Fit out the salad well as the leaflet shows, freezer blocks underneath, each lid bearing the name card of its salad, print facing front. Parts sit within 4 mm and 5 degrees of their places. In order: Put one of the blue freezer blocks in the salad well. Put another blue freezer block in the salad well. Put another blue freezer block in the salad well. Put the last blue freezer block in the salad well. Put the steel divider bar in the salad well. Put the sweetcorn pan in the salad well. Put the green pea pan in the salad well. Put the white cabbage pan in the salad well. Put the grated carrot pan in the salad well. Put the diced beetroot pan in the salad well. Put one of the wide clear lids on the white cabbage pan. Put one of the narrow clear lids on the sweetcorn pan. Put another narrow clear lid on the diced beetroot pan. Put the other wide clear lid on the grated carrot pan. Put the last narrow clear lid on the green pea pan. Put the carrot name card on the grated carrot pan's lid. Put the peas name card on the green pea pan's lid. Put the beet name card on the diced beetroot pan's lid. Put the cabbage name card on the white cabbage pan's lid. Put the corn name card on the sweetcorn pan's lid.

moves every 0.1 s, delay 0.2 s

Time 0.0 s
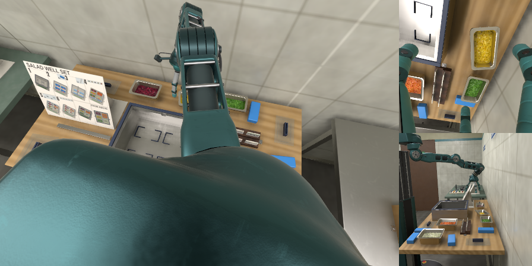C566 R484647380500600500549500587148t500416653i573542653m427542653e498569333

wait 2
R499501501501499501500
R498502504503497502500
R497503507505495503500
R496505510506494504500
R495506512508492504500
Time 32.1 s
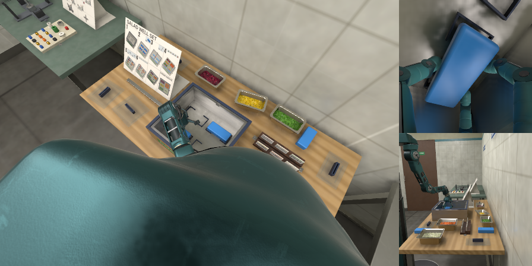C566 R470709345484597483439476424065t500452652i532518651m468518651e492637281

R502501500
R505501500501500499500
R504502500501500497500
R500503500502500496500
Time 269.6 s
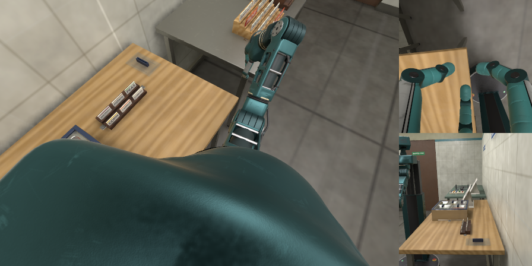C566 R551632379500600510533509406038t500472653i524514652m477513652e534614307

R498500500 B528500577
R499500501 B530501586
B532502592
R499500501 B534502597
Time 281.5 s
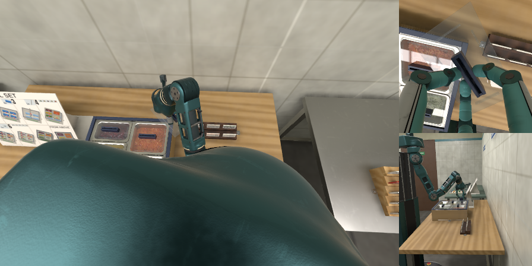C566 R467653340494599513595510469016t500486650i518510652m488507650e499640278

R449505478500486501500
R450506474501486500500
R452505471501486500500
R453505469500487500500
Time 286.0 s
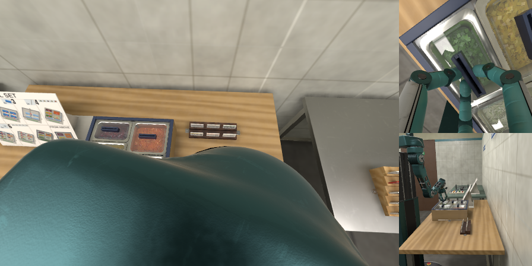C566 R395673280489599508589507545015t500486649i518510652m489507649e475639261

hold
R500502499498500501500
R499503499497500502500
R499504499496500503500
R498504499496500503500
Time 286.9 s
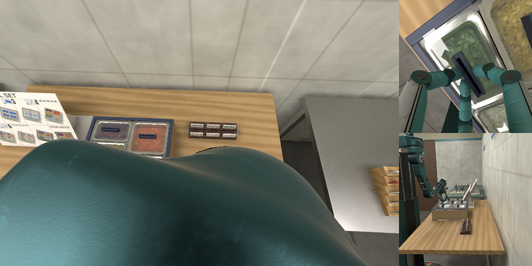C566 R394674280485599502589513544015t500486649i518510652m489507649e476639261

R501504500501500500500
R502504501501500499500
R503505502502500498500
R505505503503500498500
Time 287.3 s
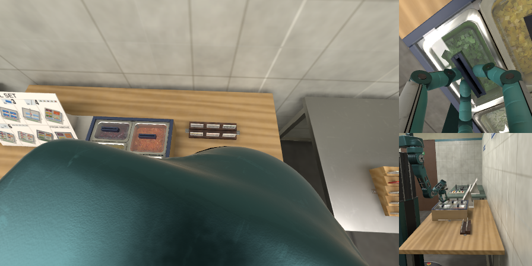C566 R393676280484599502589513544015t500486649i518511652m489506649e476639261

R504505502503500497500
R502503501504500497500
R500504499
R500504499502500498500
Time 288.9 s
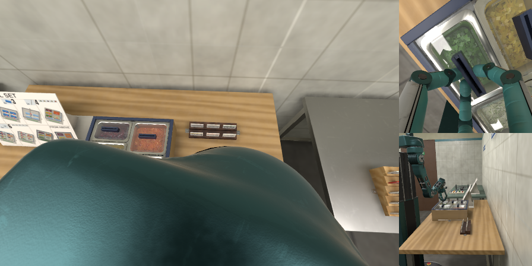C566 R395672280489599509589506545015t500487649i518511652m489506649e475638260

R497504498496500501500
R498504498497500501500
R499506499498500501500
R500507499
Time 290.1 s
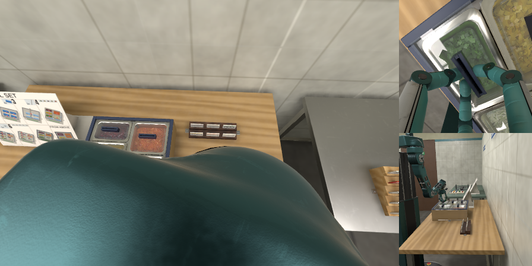C566 R393676280487599505589509545014t500487649i519511652m489506649e475639261

R501505499
R500505499502500498500
hold
R501504499
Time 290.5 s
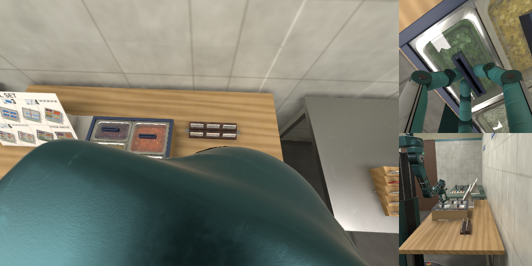C566 R394677280490599509589505545014t500487649i519511652m490506649e475639260

hold
hold
R501501500499500500500
R501499500500500501500
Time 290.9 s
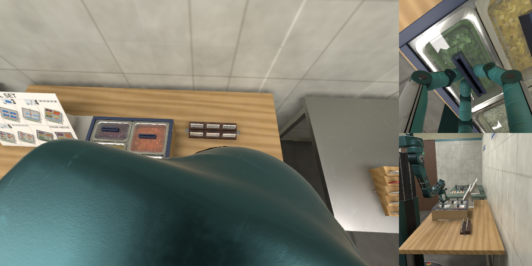C566 R394677280490599510589504545014t500488649i519511652m490506649e474639260

R502499500
R502500499
hold
R501501500500500499500
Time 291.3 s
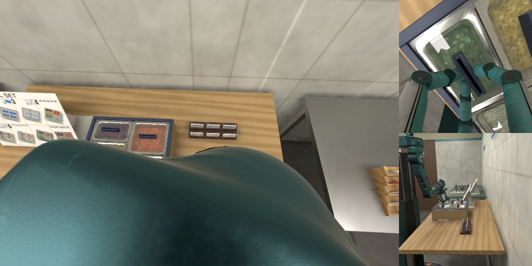C566 R394677280489599510589505545014t500487649i519511652m490506649e476639260

R500502500499500498500
R499502500499500497500
R498502500
R498501500501500498500
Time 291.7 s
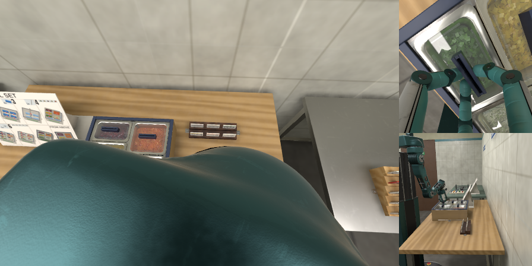C566 R395677280491599510589504545014t500487649i519511652m490506649e475639260

hold
R500501500500500500500
hold
hold
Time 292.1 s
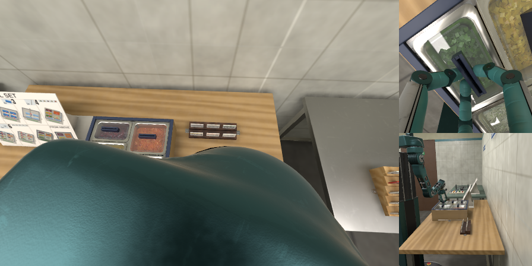C566 R394678280494599510589501545014t500488649i519511652m490506649e473638260

hold
Rt500499500i490494495m502499499
Rt500491503i498499499m493504502
Rt500486503i504502500m488507503
R499502500t500486504i505503501m487508504
Rt500491502i506503501m489506503
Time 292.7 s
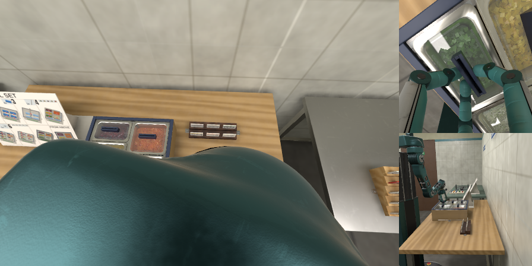C566 R394678280493599510589502545019t500483650i519511652m487507649e474638260

Rt500497501i503502501m491505503
R501501499m491505503
R501500499m491505503
R501495500m491505503
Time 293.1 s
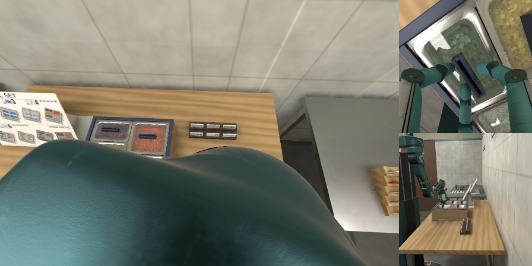C566 R394678280493599510589502545036t500472653i524514653m480511651e473638260

R501489500i499500500
R501486500m496502501
R500487501m503498499
R500492501
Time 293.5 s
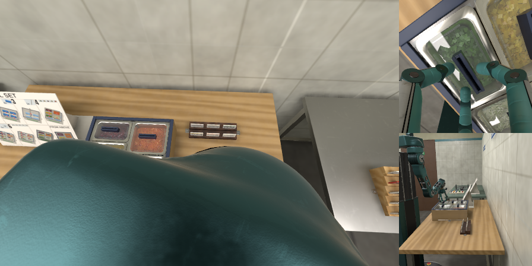C566 R394675280493599510589502545042t500472653i524514653m472516654e473638260

Rm504497499
hold
hold
R502491505500501500500t500506500i495497500m505497500
R506482512500503500500
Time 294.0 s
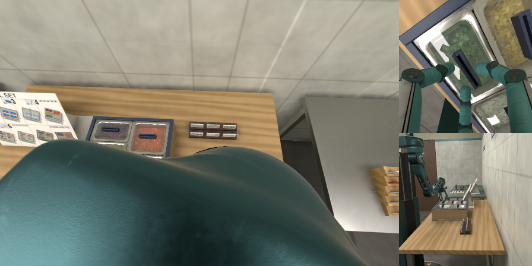C566 R394672280493599510589502545039t500472653i524514653m475514653e472637261

R512479526499506500500t500506500i495497500m505497500
R520484538499508499500t500502499i498499499
R526491546499510499500t500505498i494497498m505497498
R530498549499510499500t500502500i498499500m502499500
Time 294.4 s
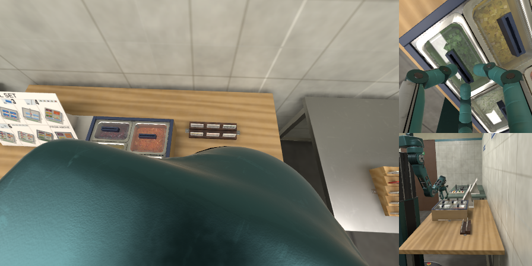C566 R397666285493599510591502541029t500478653i519511653m480512653e472637263

R534502548499511499500t500503499i496498498m504498498
R536503546499511499500t500507497i492495496m509495496
R539503544499511499500t500499500i501500500m500500501
R541504542499511499500t500498501i503502502
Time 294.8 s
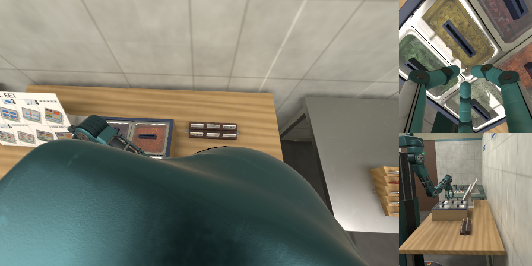C566 R409665304496600508596502528021t500481652i516509652m483510652e476637270

R543504539500511499500
R545503537500511499500
R547503534499512499500
R549504531499512499500
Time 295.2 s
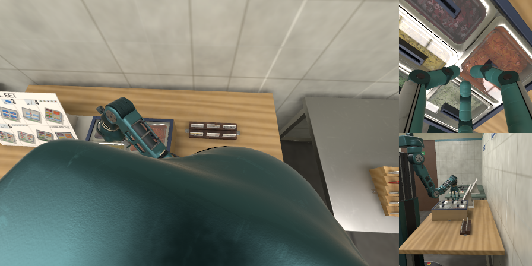C566 R425666322497600507599502513020t500481652i516509652m484509653e483638275

R551504528499511499500
R552503526499511500500
R554503522499512500500
R555503519499512499500
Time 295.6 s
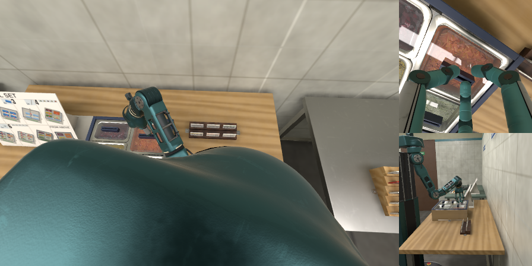C566 R445668335499600506600501496021t500481652i517510652m484509653e491639278

R556504516499512499500
R557504513499512499500
R558504509499512500500
R558503506499512500500
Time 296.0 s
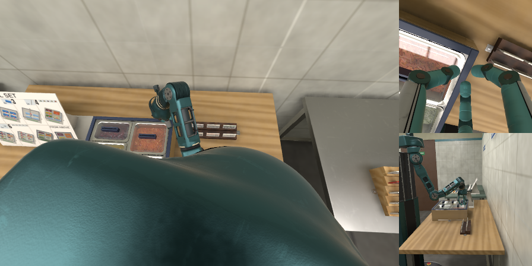C566 R467669343500600504598501480021t500481652i517510652m484509653e499639279

R558504501498512499500
R558506498498512499500
R556511495499512500500
R553517492499511500500
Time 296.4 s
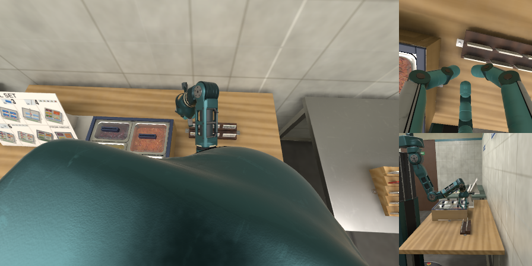C566 R491670345500600502593501463021t500481652i517510652m484509653e506640277

R543526492499509499500
R530533493499507499500
R516531496
R507523498
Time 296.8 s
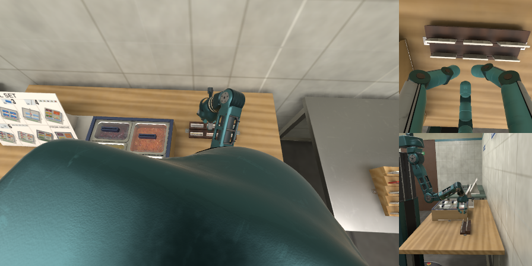C566 R512677343499600500586501449021t500481652i517510652m484509653e512641273

R502512500
hold
R500500500
hold
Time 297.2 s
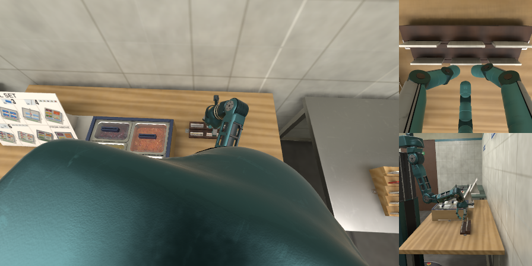C566 R517687341500600500584500446021t500481652i517510652m484509653e513642270

R500502500
R500509500500501500500
R500518500
R500526500
R500529500
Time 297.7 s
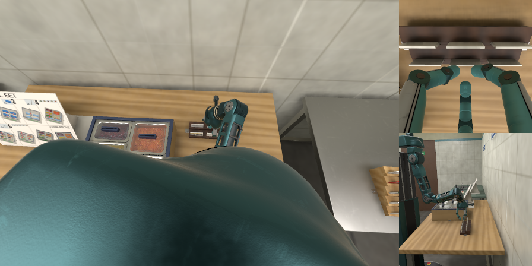C566 R517688342500600500584500446021t500481652i517510652m484509653e513642270

R500524500
R500516500
R500508500
hold
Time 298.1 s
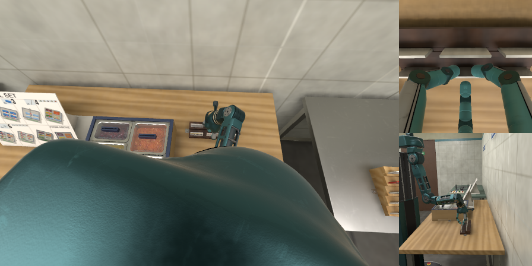C566 R517699341500600500584500446021t500481652i517510652m484509653e512642269

hold
hold
Rt500504501i496498500m505497500
hold
Rt500505500i496497500m505497499
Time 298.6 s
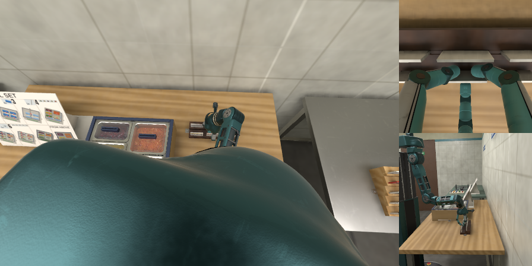C566 R517701342500600500584500446021t500481652i517510652m484509653e512642269

Rt500506500i495497500m505497500
Rt500506500m505497500
Rt500505500i495497500
Rt500500499i495497499m500500499
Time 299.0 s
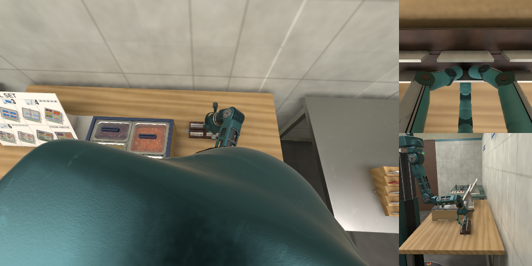C566 R517701342500600500584500446011t500486653i512507653m489506653e512642269

Ri494497499
Rt500502499i496498499m503498498
Rt500506498i495497497m509495496
Rt500509497i492495494m513493494
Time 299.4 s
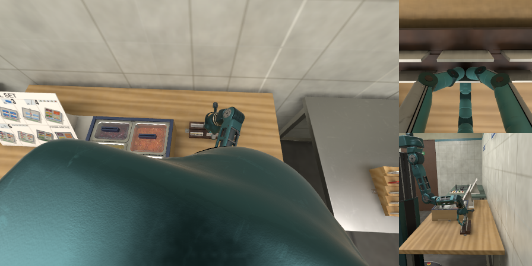C566 R517701342500600500584500446006t500489652i508505653m488507654e512642269

Rt500510496i489494493m515491492
Rt500508496
hold
R500496500
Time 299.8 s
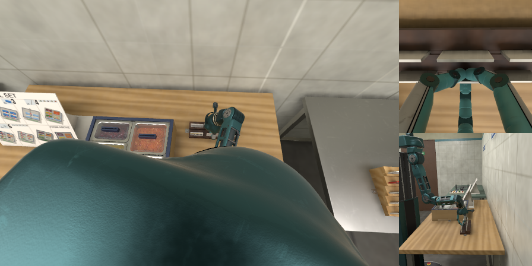C566 R517701342500600500584500446002t500492652i507504652m489506653e512642269

R500490500
R499479500
R497468501
R490459503
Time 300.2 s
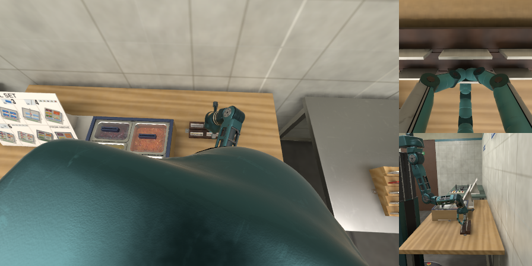C566 R517698341500600500584500446001t500493652i507504652m490506653e512642269

R480456505
R469459507
R460466507499500500500
R453473506498500500500
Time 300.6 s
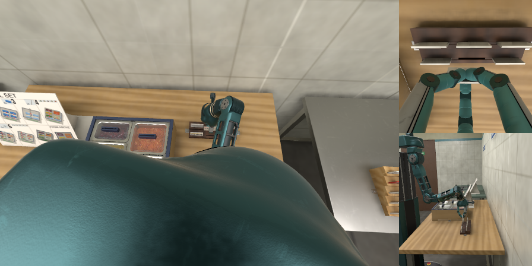C566 R511682343500600500584500446001t500493652i507504652m490506653e511642271

R449479504
R448483501499500501500
R447485497499500501500
R448485494499500501500
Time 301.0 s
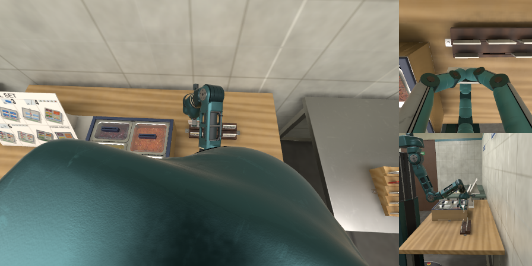C566 R492671345501600499584499446001t500493652i507504652m490506653e507641275

R448485492499500501500
R449485488498500501500
R449486485
R451486482499500500500
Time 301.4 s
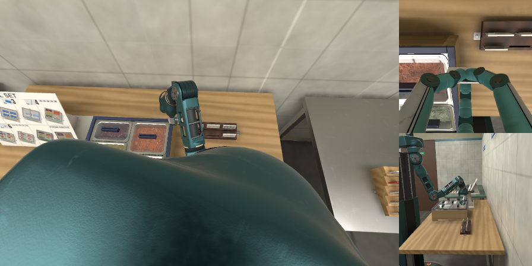C566 R471665342500600497584498446001t500493652i507504652m490506653e500640278

R452486479499500500500
R455492478
R461502479499500501500
R473512483
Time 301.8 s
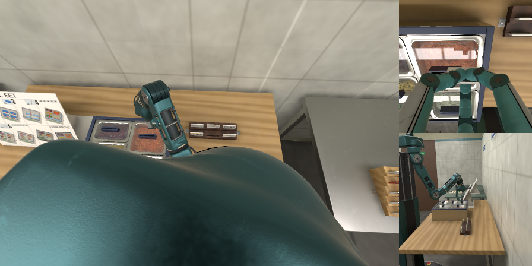C566 R451660334500600495584497446001t500493652i507504652m490506653e491638279

R486516491
R496513497
R500507499
hold
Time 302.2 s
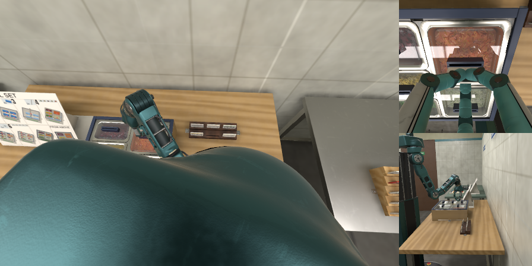C566 R441664329500600494584497446001t500493652i507504652m490506653e488639275

R500500500
hold
R500500500499499501500
R501501499499499504500
R502502499499500506500
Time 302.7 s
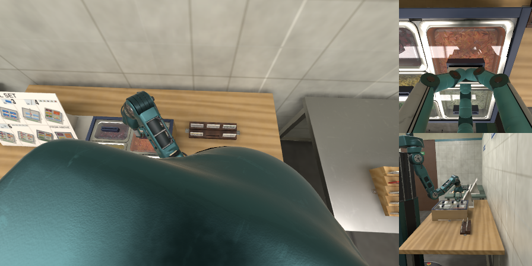C566 R441665329499600495584498446001t500493652i507504652m490506653e488639274

R502502499499500506500
R501502499499499504500
R501502499500499502500
R500503501
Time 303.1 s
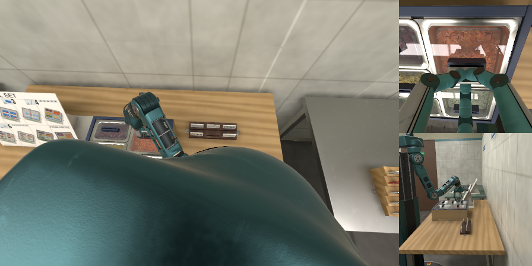C566 R441666328493599493584502446001t500493652i507504652m490506653e490640273

R500502503
R501502502
R502503500
R501504499500500497500
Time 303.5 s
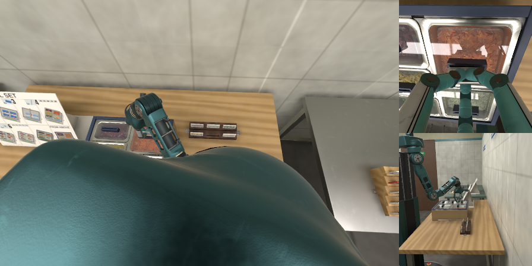C566 R441667329491599493585504447001t500493652i507504652m490506653e491640273

R498504500500500493500
R496504500500500493500
R497505500
R499505500
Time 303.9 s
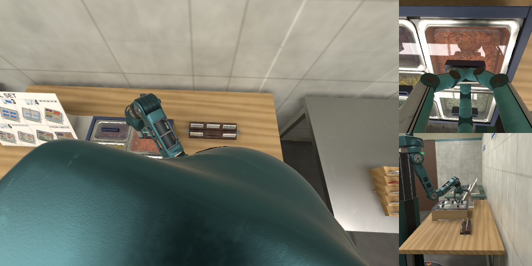C566 R441668329495600493585500447001t500493652i506504652m490506653e490640273

R500502500500500500500
hold
hold
hold
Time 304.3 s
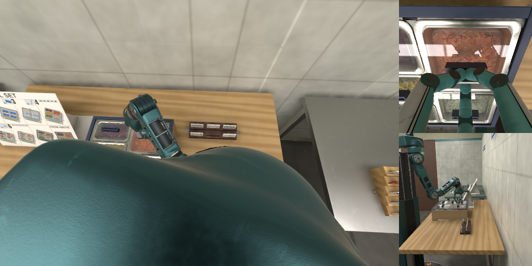C566 R441670329499600493585497447001t500493652i506504652m490506653e489640273

R500500500t500506497i492495495m512493493
Rt500499499i499500498m505497496
Rt500491500i507504500m497502498
Rt500489501i510506501m494503499
